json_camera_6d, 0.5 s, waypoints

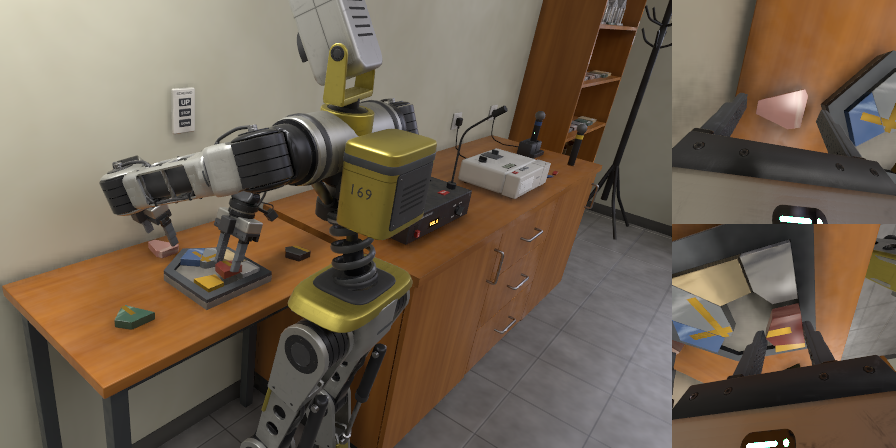R -260 92 1259, -30 94 17, 76 34 -55, 48. L -463 27 1390, 11 74 66, 80 33 -51, 93. Base. Camera 1502, 11 -90 -41
{"right": {"position": [-0.260, 0.092, 1.259], "rotation": [0.577, 0.040, 0.816, 0.759, 0.343, -0.554], "gripper": 0.048}, "left": {"position": [-0.463, 0.027, 1.390], "rotation": [0.590, -0.586, 0.555, 0.799, 0.326, -0.505], "gripper": 0.093}, "base": [0.000, 0.000, 0.000]}

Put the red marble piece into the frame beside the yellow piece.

{"right": {"position": [-0.261, 0.099, 1.262], "rotation": [0.577, 0.040, 0.816, 0.759, 0.343, -0.554], "gripper": 0.038}, "left": {"position": [-0.464, 0.029, 1.391], "rotation": [0.589, -0.585, 0.557, 0.800, 0.326, -0.503], "gripper": 0.093}, "base": [0.000, 0.000, 0.000]}
